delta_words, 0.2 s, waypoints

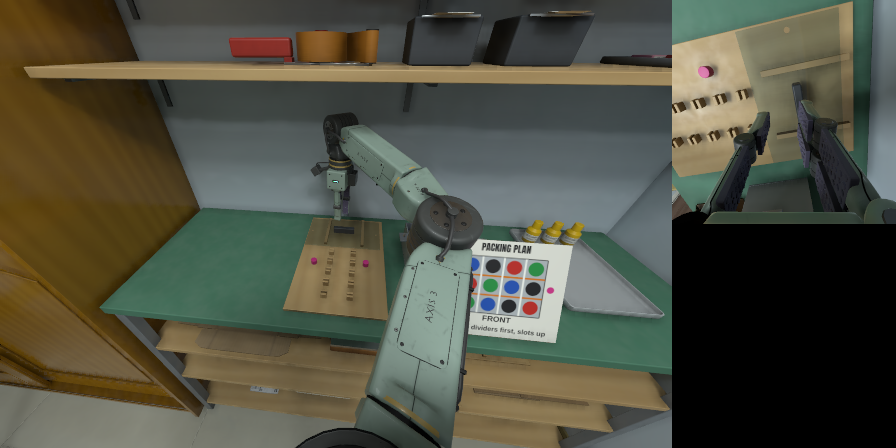R 12 403 608, 0 100 -1, 31 1 95, 30. Base. Camera 526, 0 60 80, 100 0 0

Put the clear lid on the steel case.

R right 5 away 14 tipaway 1 ccw 8 B500500500
